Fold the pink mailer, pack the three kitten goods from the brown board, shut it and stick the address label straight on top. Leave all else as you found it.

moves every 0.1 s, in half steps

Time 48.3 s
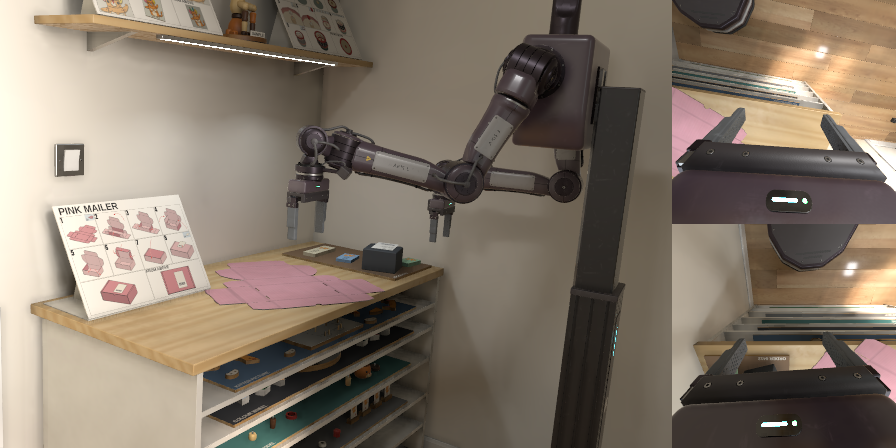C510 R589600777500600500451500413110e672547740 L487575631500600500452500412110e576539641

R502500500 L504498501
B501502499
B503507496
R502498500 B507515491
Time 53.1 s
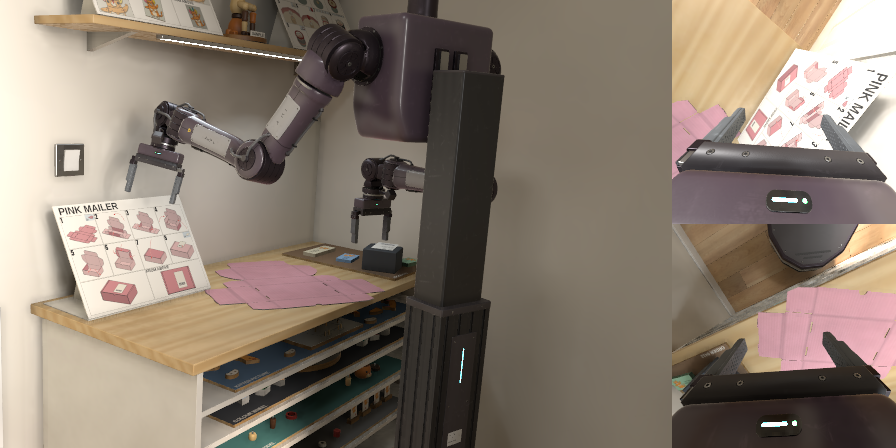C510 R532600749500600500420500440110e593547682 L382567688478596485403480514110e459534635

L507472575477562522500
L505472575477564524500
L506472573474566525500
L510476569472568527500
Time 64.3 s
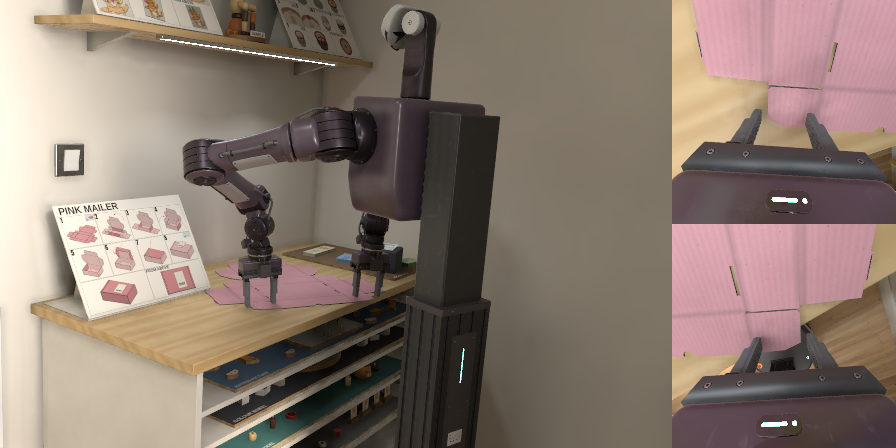C510 R532639735495600497589506546064e605551753 L457639697505600503589494546064e427536633

R500524500 L502526498
R500516498 L500516498
hold
hold
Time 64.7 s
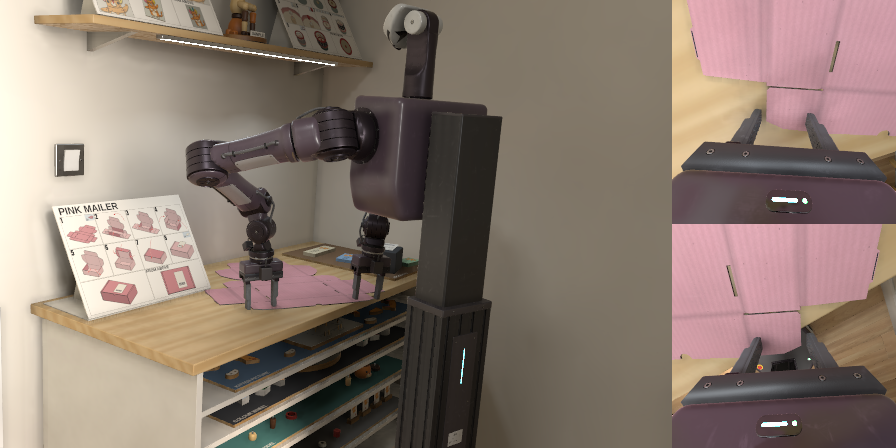C510 R531641735493600497588507546064e605552752 L457640697504600503589496546064e428537634

R498504498 L504508501
R495500495 L507504504
R489498492 L513502505
R486498491 L519502508
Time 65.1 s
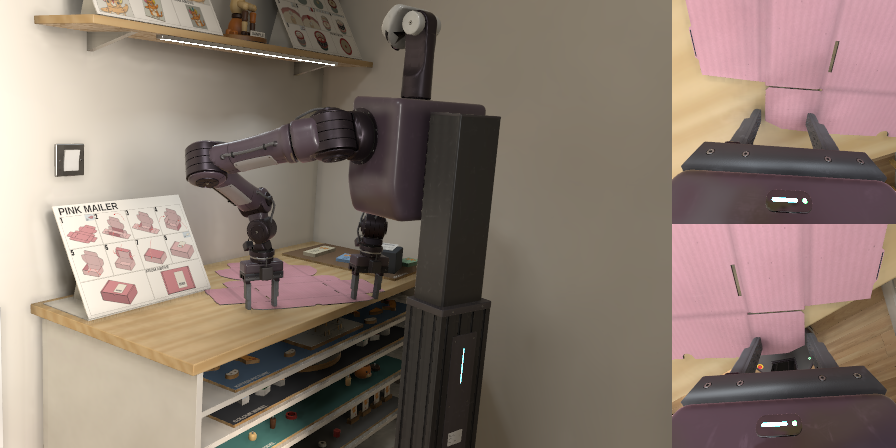C510 R530640734494600497589507546064e604552752 L457640697503600502589496546065e428538635

R489500494 L519502508
R495500495 L517502506
L515502505
R495498495 L515500505
R495492497497500505500 L515492505504502491500
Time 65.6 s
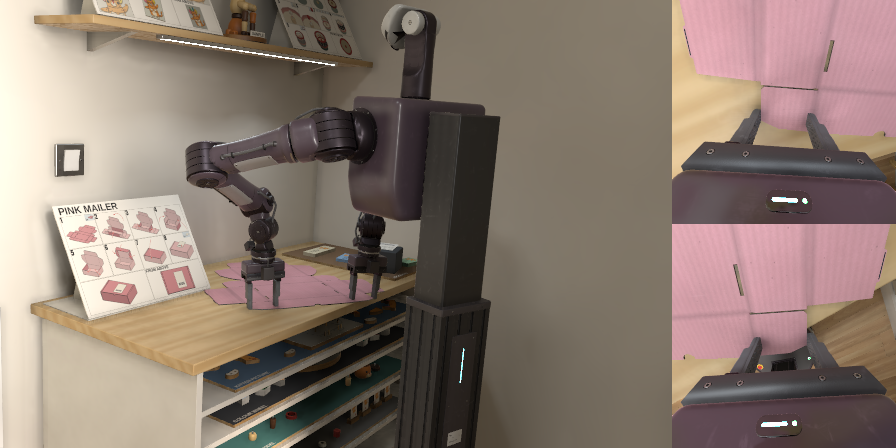C510 R529640734495600497589505546065e602553752 L458640697503600502589496546065e428538636

R495484497494500511500 L515484505507502487500
R491470494493500515500 L515470505509500484500
R488462489492500519500 L515462505510500482500
R484460487492500519500 L519460508510502482500
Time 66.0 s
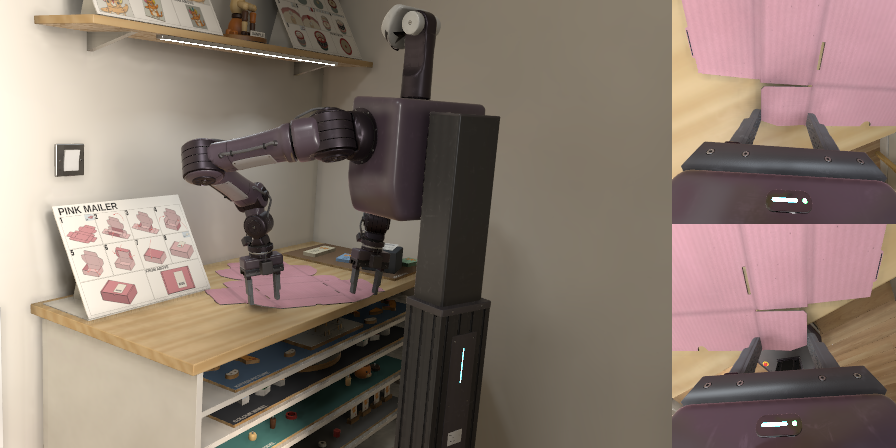C510 R529635734487599493588514545066e609550752 L459635698512599506588486546065e427536630

R480462486491500516500 L523462509509502484500
R478468487491500514500 L524468511507500485500
R484476491493500513500 L521476508507500487500
R515490505 L489492492
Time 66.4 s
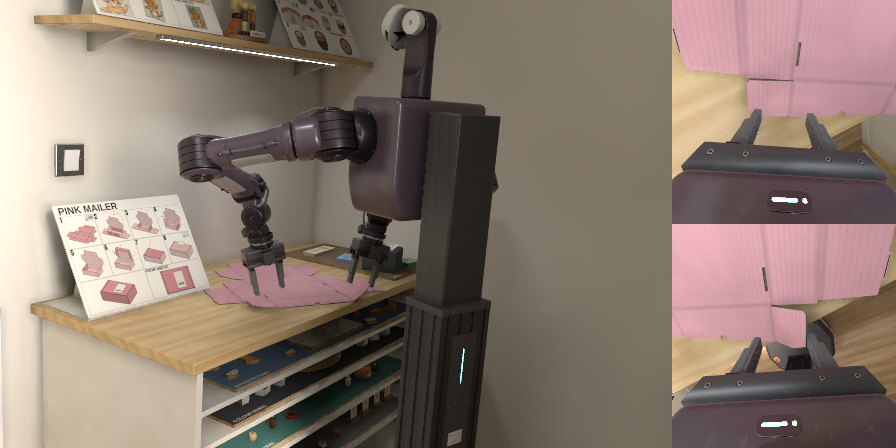C510 R526629732479597489586524544064e613547752 L462629700521597511586476545064e426534627

R543506519 L458506475
R539536520500500500500 L463534480
R518558512500500498500 L481558494500500502500
R495544503 L499546506
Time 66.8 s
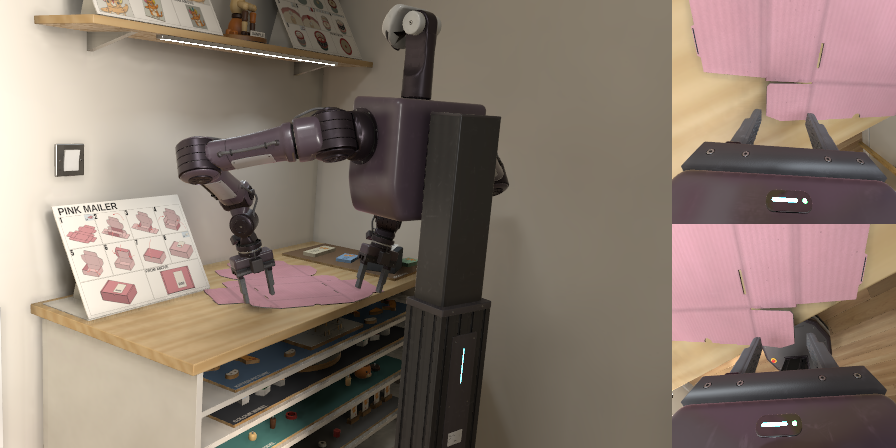C510 R533636736478597488586525544064e618547750 L456636696522597511586476544064e426536623

R480516498 L513516515500500500500
R479498492499500506500 L520498514503500495500
R486490491496500511500 L519488508506500491500
R491480492493500515500 L514478503509500486500
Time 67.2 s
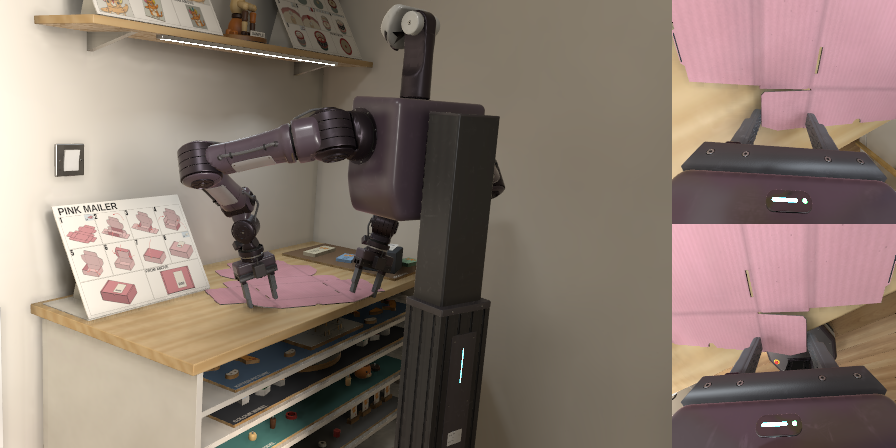C510 R529638735476596487586527544064e617548750 L458638699524596512586473544064e427537625

R493472494492500519500 L510472502510502482500
R489464492492500521500 L511466504510502480500
R486462491490500518500 L515462507510500482500
R482464490491500513500 L521464508507500487500
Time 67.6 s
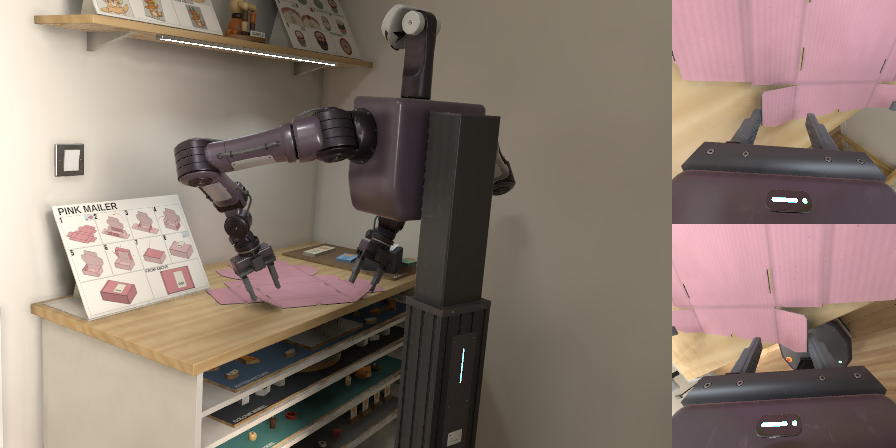C510 R526630734462591480580543541065e624544748 L460630700538591520581457541064e426535619

R478472489496500509495 L525472509504500493495
R486494491500500500500 L517494508500500500500
R495514495504500491500 L508514502496500507500e500498522
R498520498506500489500 L502520498494500511500e501500527
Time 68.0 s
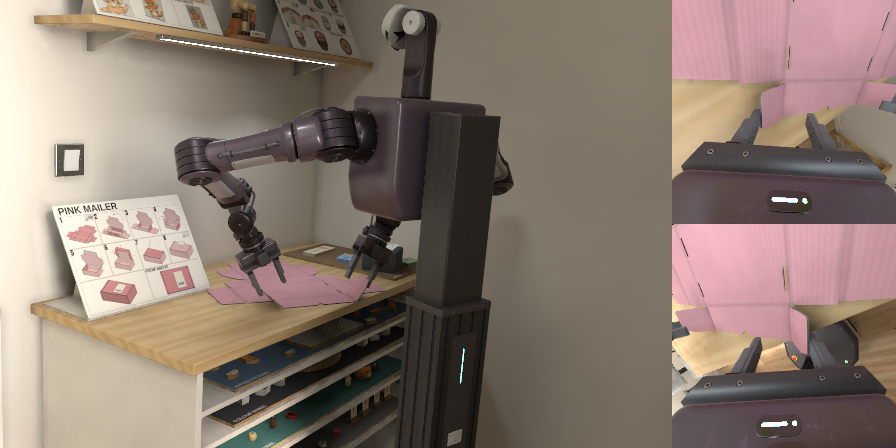C510 R523628733462590480580543541064e621545749 L464629702538590520580457541064e426535621

R500518498506500489500 L502518500494500511500
R500510498506500493495 L502510498496500507495
hold
R500498498500500500495 L500498498500500500495
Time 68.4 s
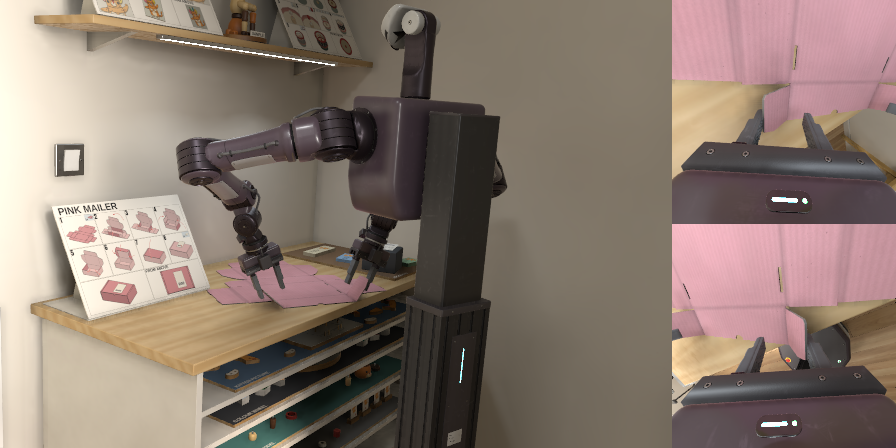C510 R523631733467593483582537543055e618547750 L464631702533593517583463542054e426535624

hold
R500500498500500500495 L500500500500500500495
hold
R502500498500500500495 L502498498502500500495
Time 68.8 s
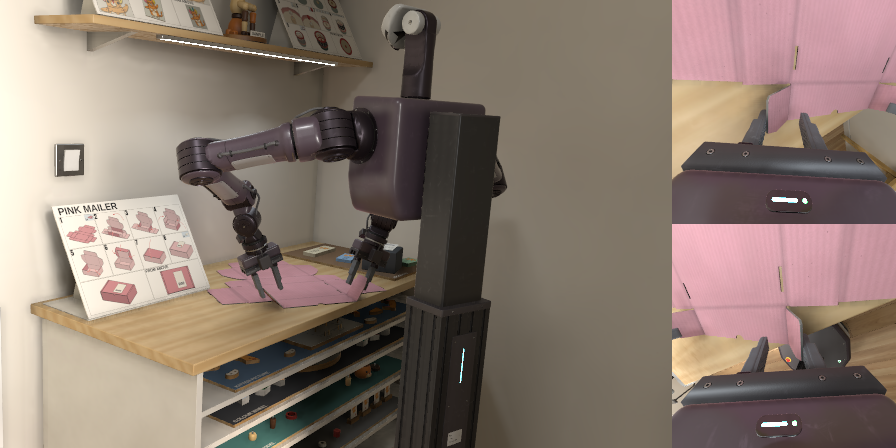C510 R523631732467593483582537543045e618547750 L464631702533593517583463542045e426535624

hold
R500498498500500500495 L502500498500500500495
hold
R500498500500500500495 L502498498500500500495
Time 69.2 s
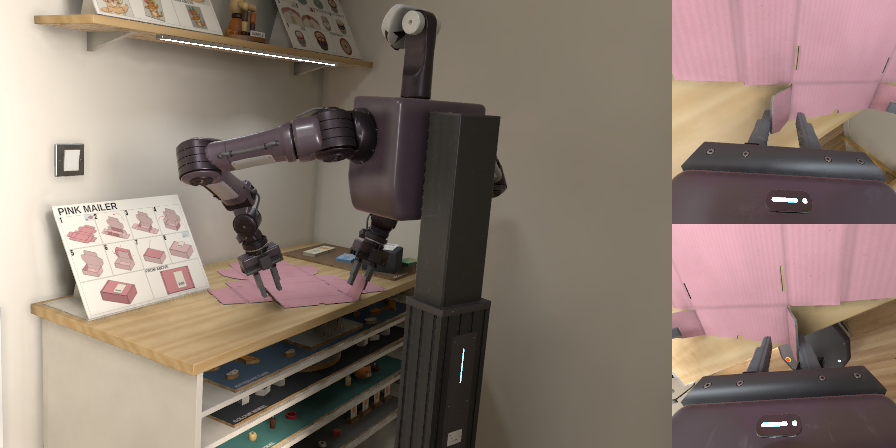C510 R523631732467593483583537543035e618547750 L464631702533593517583463542035e426536624

L500498498
R502500498500500502495 L500498498500500500495
hold
R500498498500500500495 L502498498500500500495
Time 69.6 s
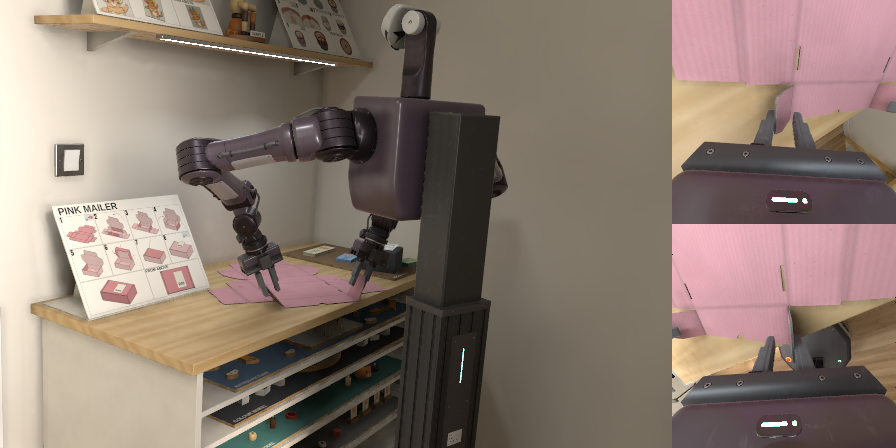C510 R523631733466593482582538542025e619547750 L464631702533593517583463542025e426535624

hold
R498498498500500500495 L502500498500500500495
R500500498
R500500498500500500495 L502500498500500500495
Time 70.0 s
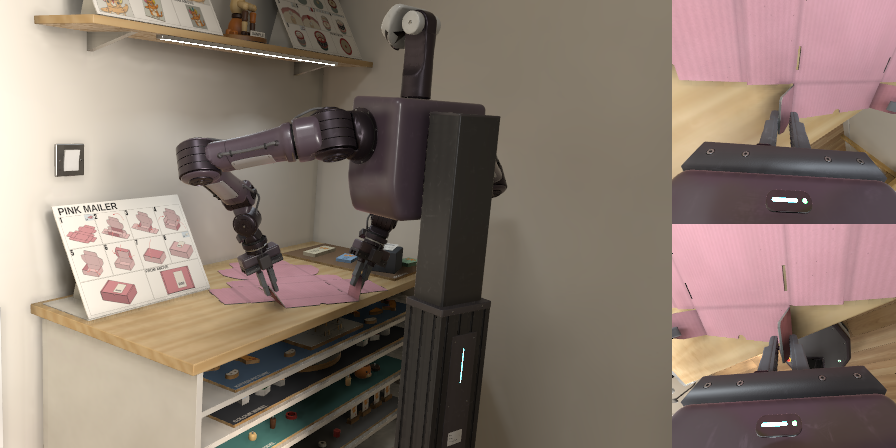C510 R523631733467593482582537543016e618547750 L464631702533593517582463542015e426535624

hold
R500498498502500500497 L500500500500500500497
hold
R500498498500500500497 L500500498500500500497
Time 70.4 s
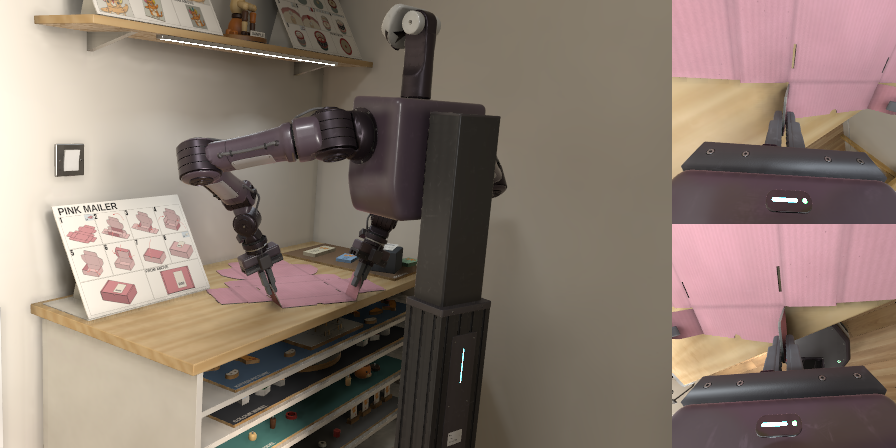C510 R523631732467593483582537543006e618547750 L464631702533593517582462542006e426535624

hold
L501504496500500502500
hold
hold
R500498500500500502505 L499504496500500502505
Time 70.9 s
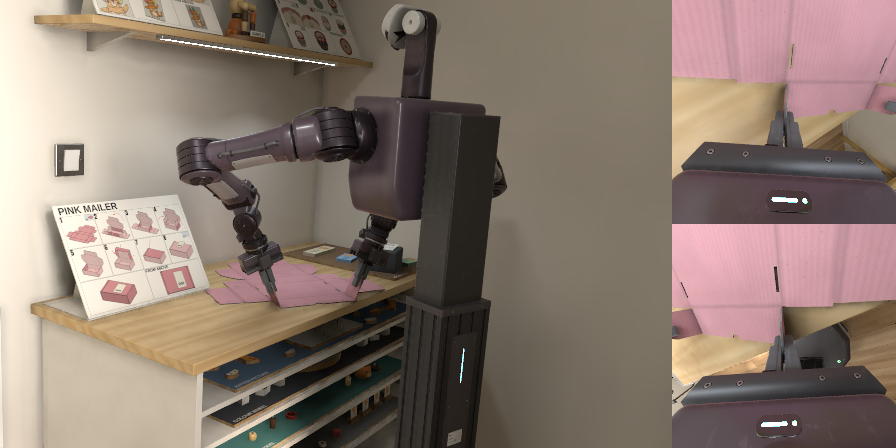C510 R523631732467593483582537543002e618547750 L464630702534593518582462542002e426535624

R502498500494500501500 L499502496496500497500
R500494510466500495500 L494500501476498477500
R502490519436502493500 L489494504457496452500e514502601
R503488527424508495500 L489494504451486441500e524506613
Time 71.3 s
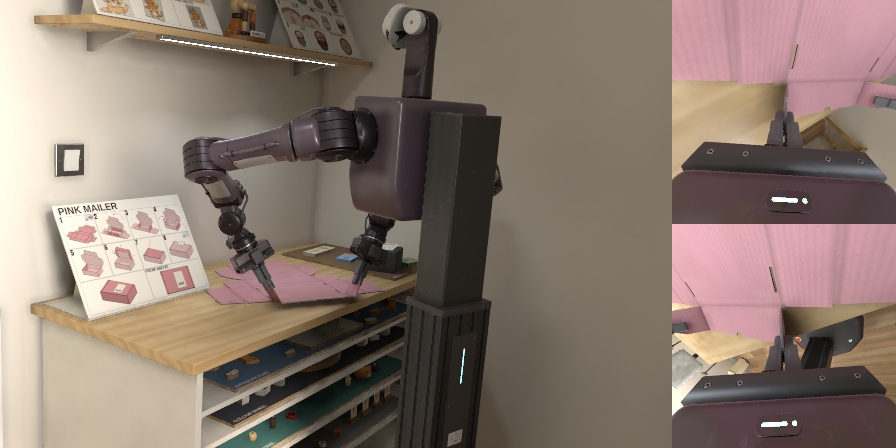C510 R523630734468586461583545533003e615548751 L463629703551586505573453550003e427536633

R503490527425516497500 L492498500454476444500e530508602
R508496522435530497500 L496502491463458450500e521522549
R511500517446544495505 L501506484468440457500
R512504511460556488505 L508510473468428469505
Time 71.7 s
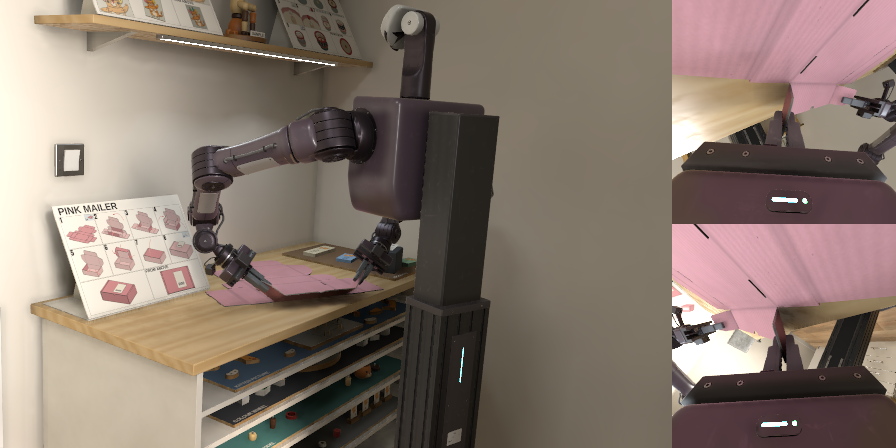C510 R525629741454556431585551484007e610552751 L461629702582556510525448582006e431541641

R513506507469564479505 L508510469465420481505
R511506504475566472505 L506510469460416488505
R511506504475566464505 L504510470455414491505
R512506500474562458505 L505508475448420494505
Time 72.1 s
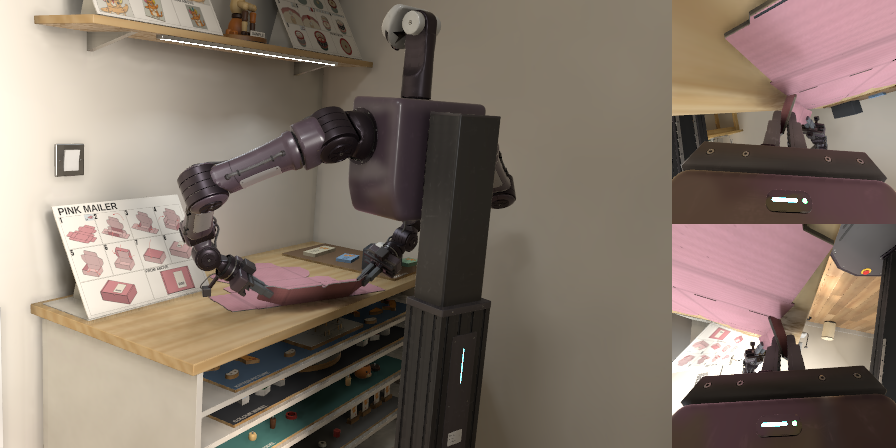C510 R527630741436555446574525438008e624554743 L464631696573554542467474591008e432548610

R510506500475556452500 L509504477444428493500
R504504503468546448500 L506502489440442484500
R497502504455540450505 L503500496438452473505
R493500503450540453500 L501498504441454468500
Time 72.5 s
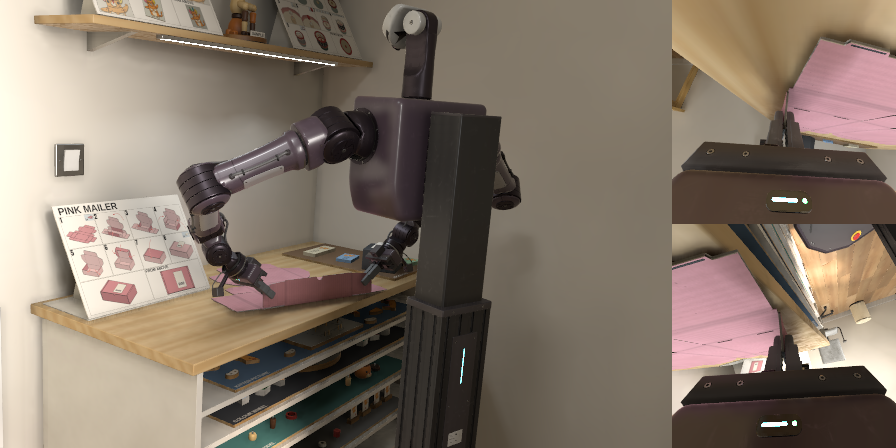C510 R528631742441564451549480415004e627554740 L464631694563564544432519570004e434547599

R492498500452546455505 L503498507444452466505
R493494496456550454500 L505494507445450468500
R491494496460554455500 L504492509446446473505e500506510
R488494500464554454500e483510503 L503494513445446479500
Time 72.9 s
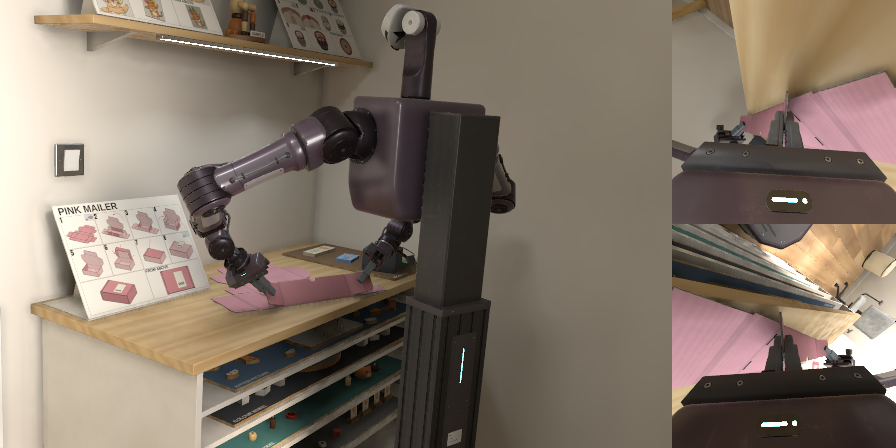C510 R526630742446569453502445417003e624557740 L464630696560569540420555524003e434549601

R483496503467554450500e469512510 L501496516442446482500
R478498508471550443500e449512522 L500500522437450489500
R476500507475544442500e431500537 L497502524436456495500
R484500507485528462500e451492531 L499504516458470497505
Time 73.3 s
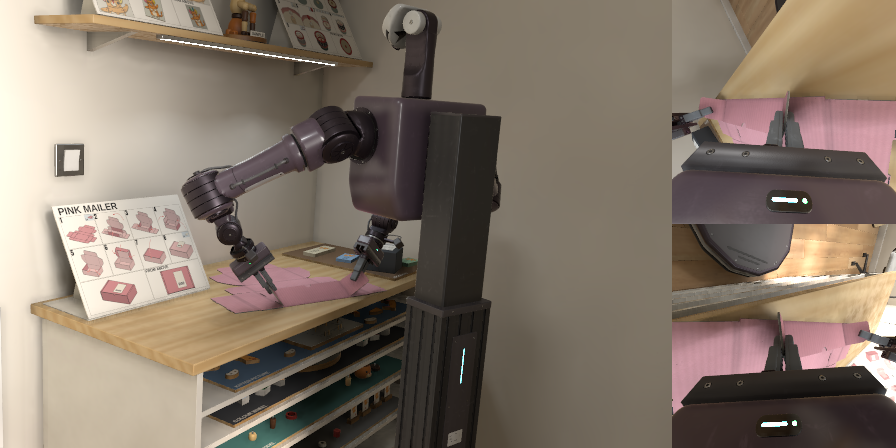C510 R521630744462581455452441434004e614558745 L464629701553581525424559472004e433552612

R495500503496510489500e485492513 L499504506488488500500
R510500492505486526500 L503506486527514499500
R521498488515464556500e563480482 L505504475559536502500
R528500485522446562500 L506504471564554505500
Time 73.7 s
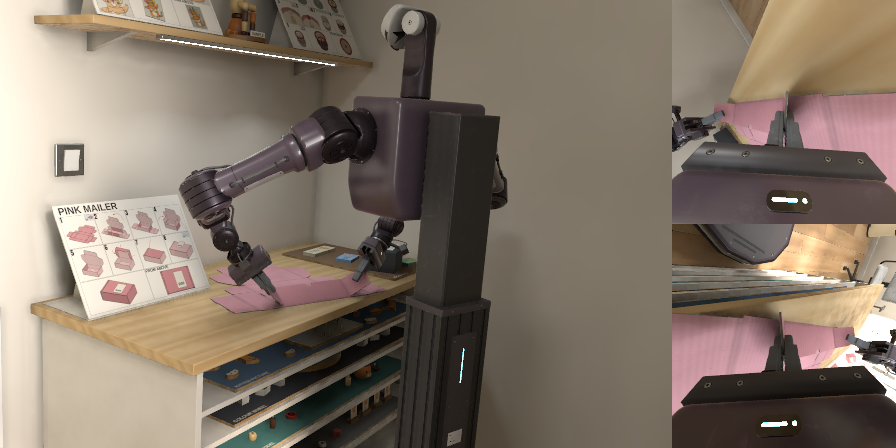C510 R523630744453575454472437427003e619555745 L464630699557575534422563493003e434551606

R524500491530434553500 L503504474556566514500
R515504495538426536500 L499506484545572528505
R511504498548428524505 L500506490537572540500
R509502494559432510500 L504502491526568554500
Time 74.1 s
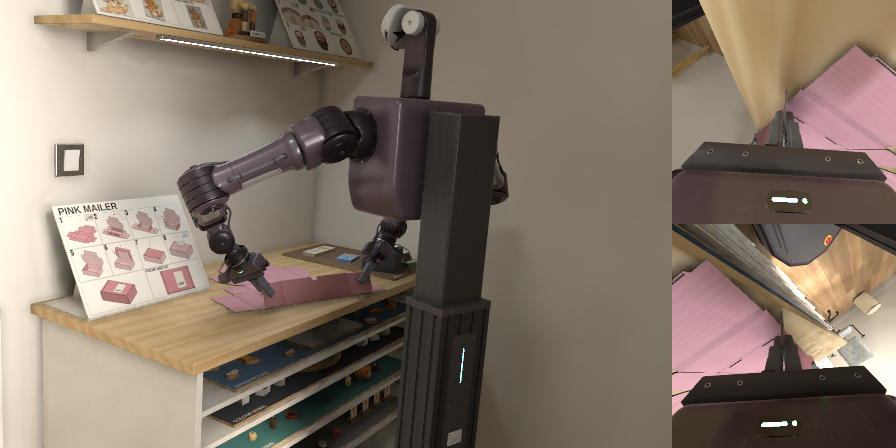C510 R527631743457576451536465414003e620552747 L463631695558576528426535558003e432549607

R508500489566438497500 L508500489517562565500
R500498492562436496500 L507498497514564560500
R490498498549432500500 L504498509515570548500
R478498506534422503500 L501498523514578533500
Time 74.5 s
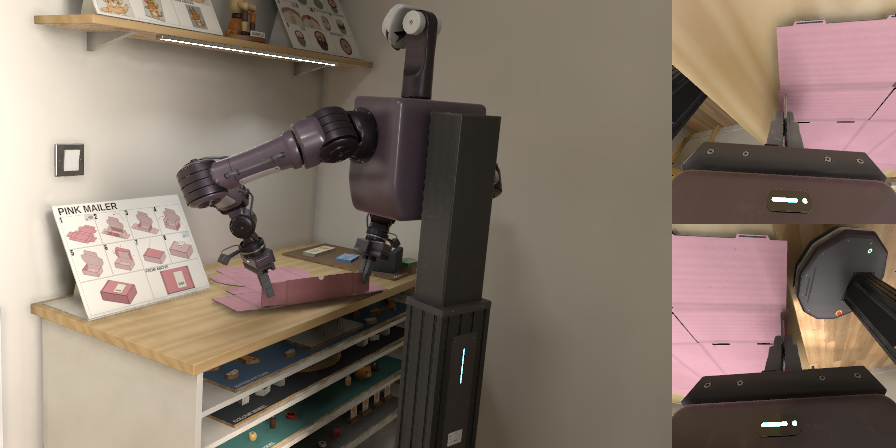C510 R528631743477593471576498435003e615549750 L463631694533593514457502590003e430546613

R470498506522414502500e418496530 L502498531510586520500
R465498501516412501500e406472540 L507496534507588516500e499492596
R464496497516412501500e400450541 L514494533505588513500e497468604
R465494493512412500500e389440534 L518494532504588511500e501448616
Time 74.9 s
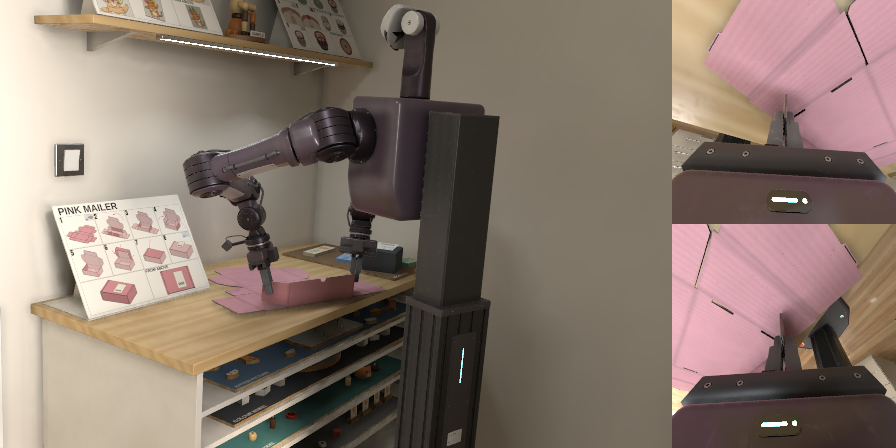C510 R521631745495596473600504498003e597543758 L463631701527596497524496597003e429543631

R465494491507412497500e377434524 L520494531500590508500e511434625
R466496487505410497500e371430510 L523496529499590506500e525430628
R470498486505418497540e378430498 L519496526499582506540e534434611
R491496494504470499540e449458500 L507496507503528505540e514466542
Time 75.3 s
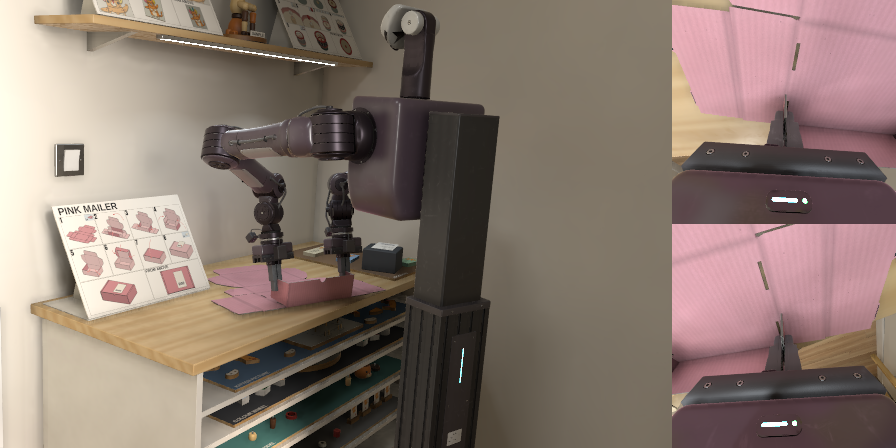C510 R515630743513597480583501556003e572528761 L467630707516597482576500565002e434529657

R514494503505530505540e531488508 L494494489507468504540
R524496503504560509536e573508511 L492494478512440500540
R522496502502562511526 L494496478513440498530
R514498501500540508500 L495498485508460500500
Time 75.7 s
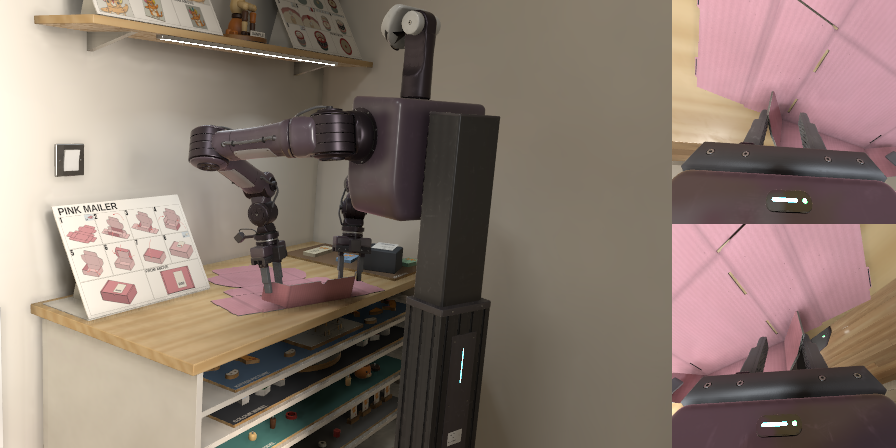C510 R519630744498598480598506519048e585528763 L465630702520598497545494589047e428529644

hold
R502500500500502500500
R500500500
hold
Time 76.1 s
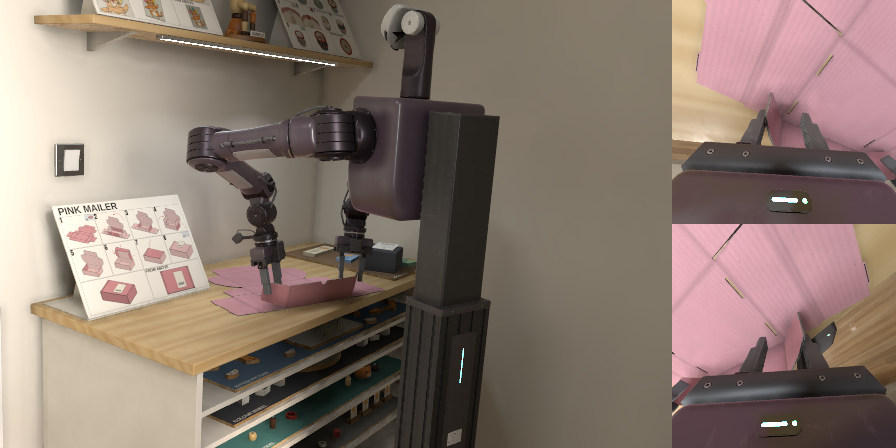C510 R519630744497598480598506517048e587528763 L465630703520598498542494590048e428529642

hold
hold
hold
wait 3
R503498496 L500500498
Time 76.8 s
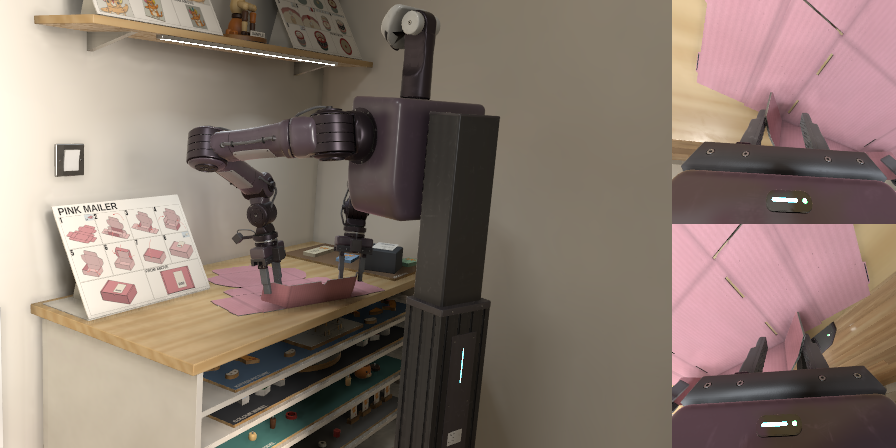C510 R519630744497598480598506517048e587528763 L465630702520598498542494590048e428529642

hold
hold
L500498498
hold
R502486502 L496484499
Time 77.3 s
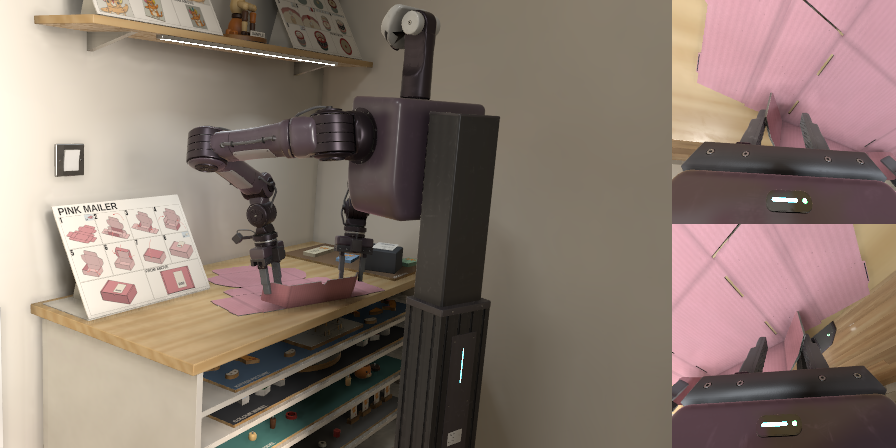C510 R519630744497598480598506517048e587528763 L464630702520598498542494590048e428529642

R504458509 L490458500
R505426515500504500500 L486428499500496500500
R504402519500510500500 L482402500500490500500e489446483
R508410520501530496516 L478410500496470501516e493442486
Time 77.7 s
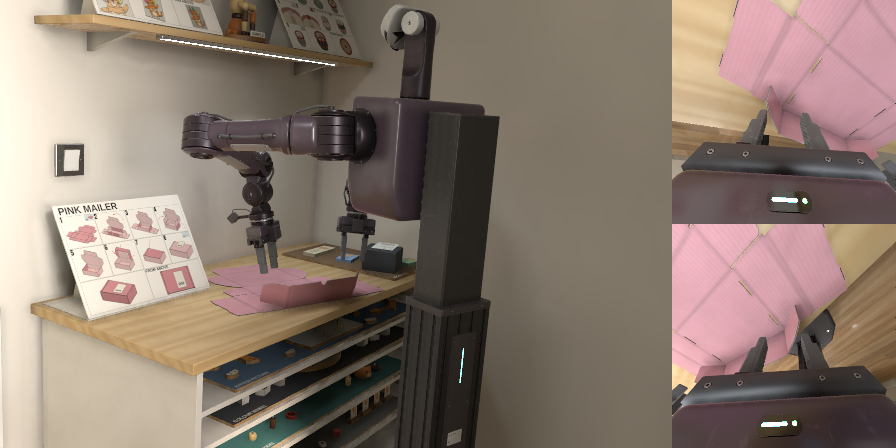C510 R520613748496598480599506510048e592522763 L460613703519598499536494593048e426522638

R512452523498568491500 L473452494492432500500e492474480
R514492529497596487500 L469492492488404500500e494506468
R519512535497604487500 L463510490488396500500e495518466
R521514537498602487500e529508496 L457514489487398502500e498514469
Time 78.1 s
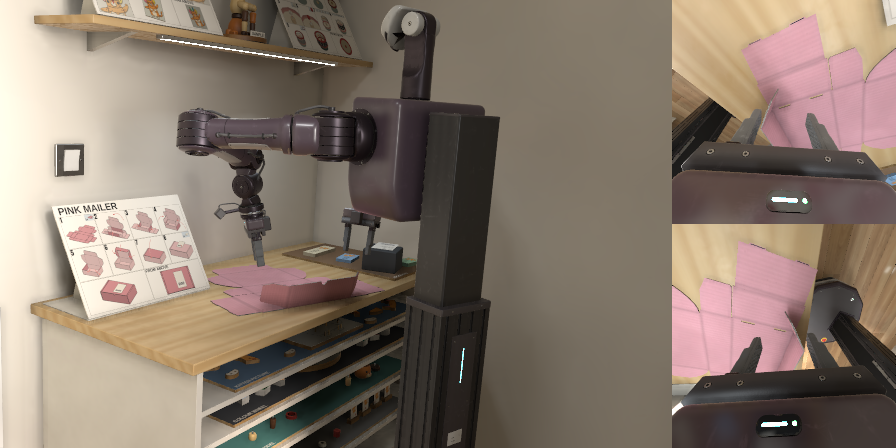C510 R523611755491598483582498444064e599522763 L453611701518598504468502595064e424520631

R527522536498602487500 L456522485487398502500e499520477
R527526538498602487500 L458526485487398502500e500516482
R527532536498602487500 L458530485487398502500
R523536535498602487500 L458536487489398502500
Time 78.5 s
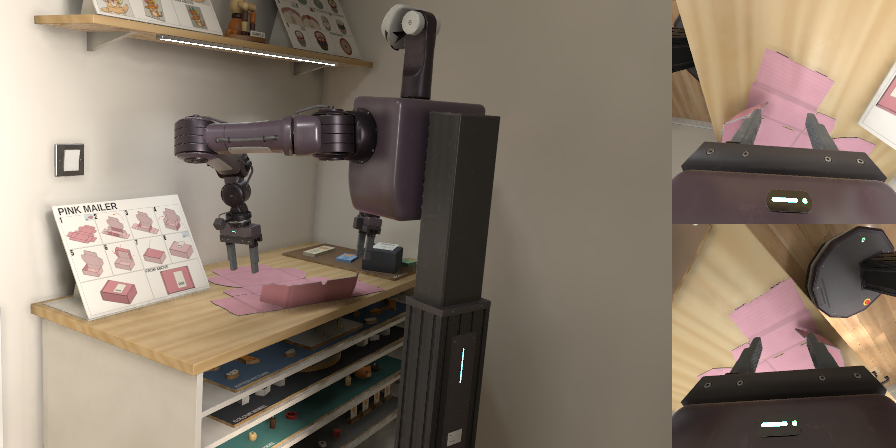C510 R529617763490599489518491402064e605525761 L443617698513599507411508544064e424524625

R523546535498604487500 L460546486489396502500
R525552530498604487500 L464552485487394502500
R522554523498604489500 L472552488487396502500
R517548516498594489500e488524498 L480548490489408502500e505524513
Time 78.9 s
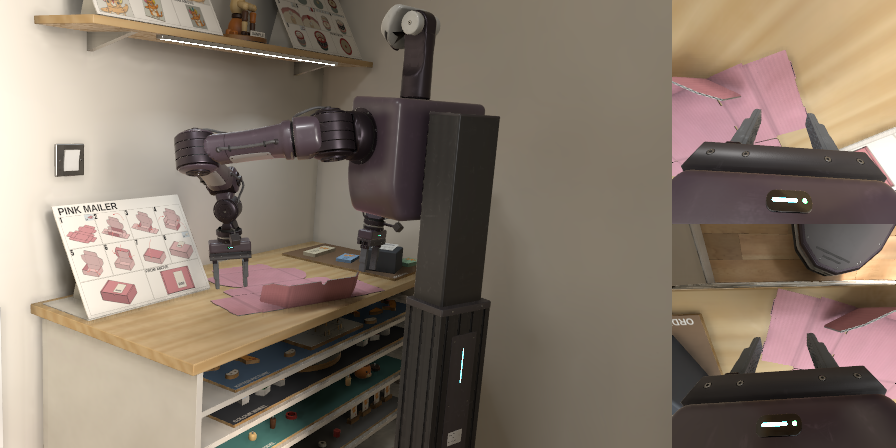C510 R534629770493600494443491418064e606531760 L436629696507600505406508467064e425530624

R510538510500574492500 L487538491491426502500e505520515
R507524506501550494500 L493526493496450501500e504514511
R504512501500522498500 L497512495498476500500
hold
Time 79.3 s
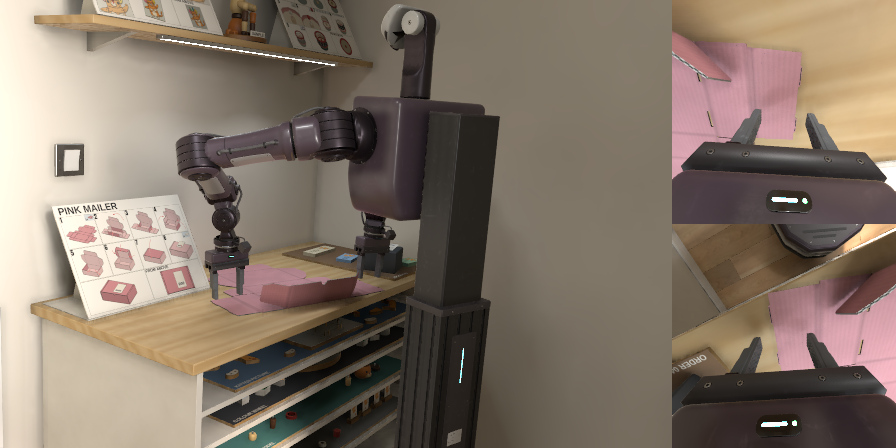C510 R535634771495600496421494439064e604534760 L434633695505600504421506439064e426533625

R502498498500500500500 L502498498
hold
hold
R490518498500496500500 L511518494500498500500
R480536498500492500500 L523536488502494500500
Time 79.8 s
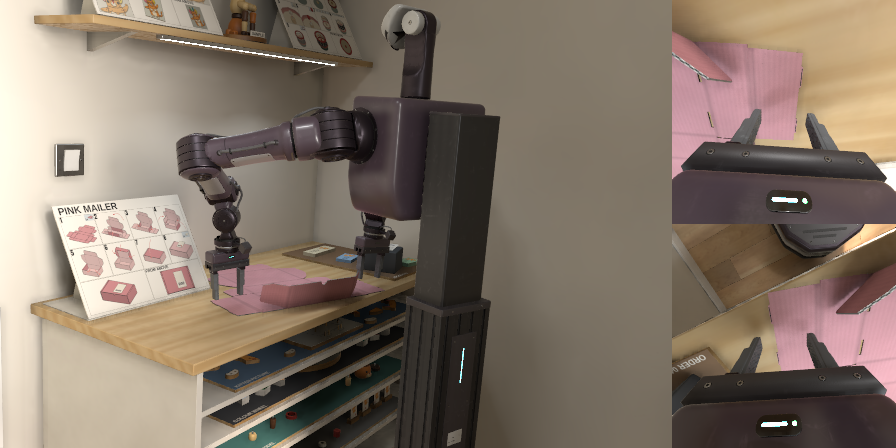C510 R534635771495600496421494439064e603535760 L435635695505600504421506439064e426534625

R483534494 L520534492
R489522492 L514522503
R492510490 L513510507
R494504491 L513502507
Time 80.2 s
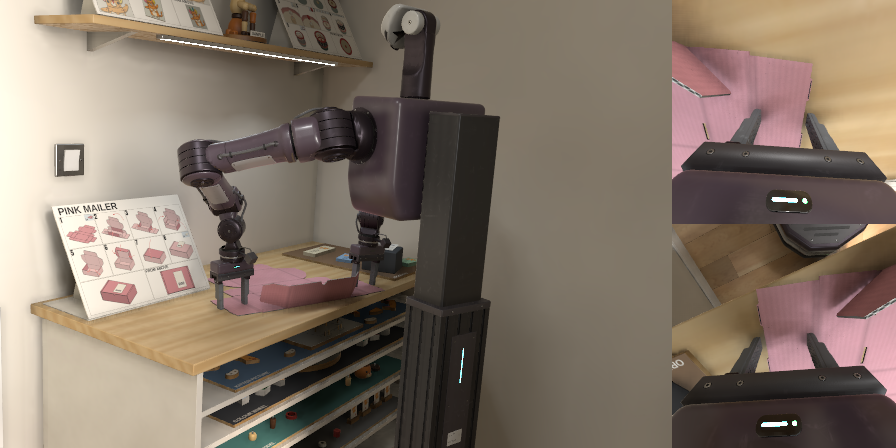C510 R531640770496600496423495437065e599538760 L438640694504600504422506437065e427537626

R492502488 L511502506500500500500
R490500488 L509500506500500498500
R492494490494500507500 L509492504503500495500
R493484493492500511500 L507484504508500489500
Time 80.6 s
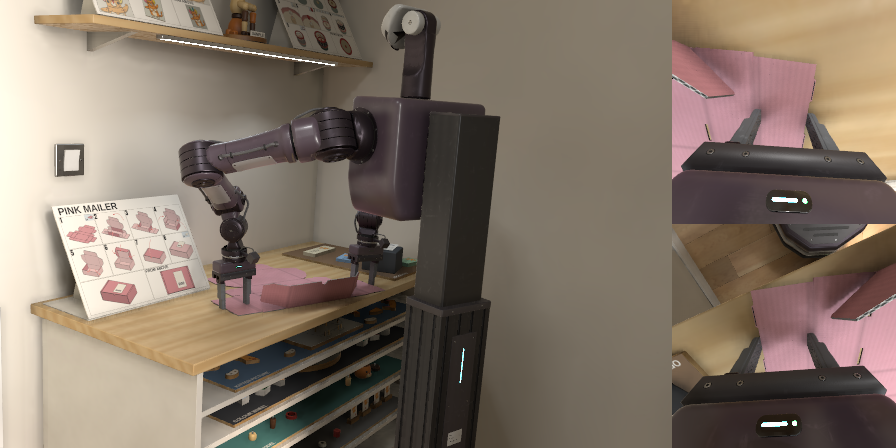C510 R530640769495600496423494437065e599538760 L439640695505600504423506437065e427537627

R494470491489500516500 L511470506513500484500
R492460488486498520500 L513460507516502483500
R487456485483498521500 L516456509516502481500
R483456484483500521500 L518456512517502479500
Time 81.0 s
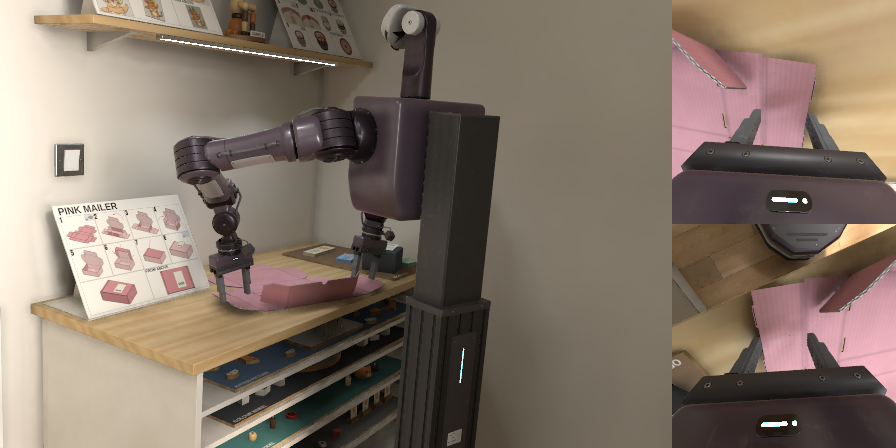C510 R530634769486598488424482438066e606535759 L439634695513598511424518438065e426534619

R479460483484500519500 L521460517516500481500
R477464481486498518500 L525462517516500483500
R474466478486498518500 L527466520514502482500
R472472476486500518500 L529472520514502482500
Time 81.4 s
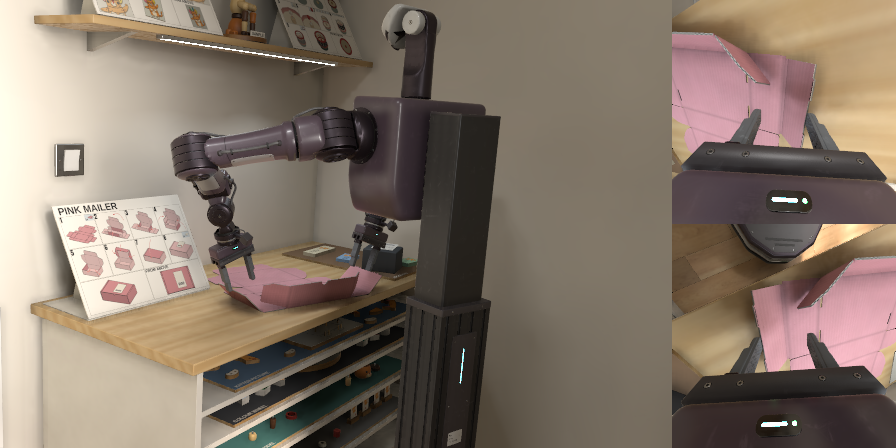C510 R526625766474594478427466441065e610534758 L443625698526594522427534440065e426532614

R469478473489500516500 L532478523513502484500
R467484471491498513500e493500503 L534484525508502489500
R465494470497498505500 L536494526503500496500
R467500473500500498500 L534500525500500500500e498502530
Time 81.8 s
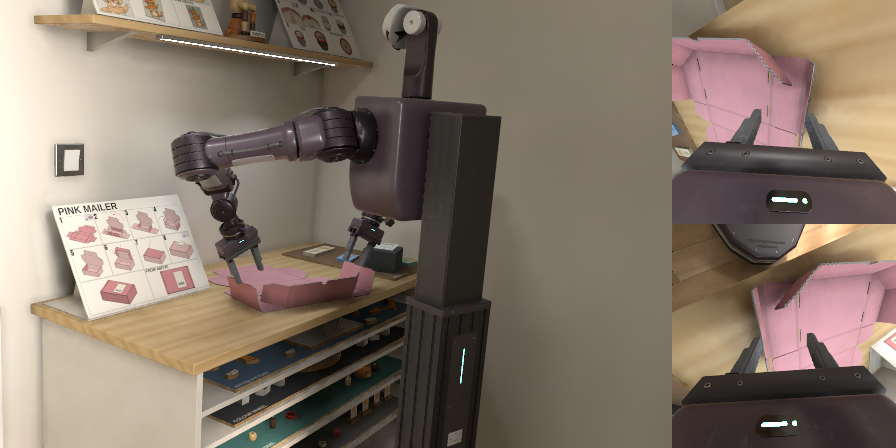C510 R521620761468591474430459442064e610533759 L449620703531591526429541442064e426532615

R474504478502500498500 L527504518498502502500
R486504487502500498500 L516504509498502502500
R501484494 L505484495
R511462506500500500500 L492462488500500502500
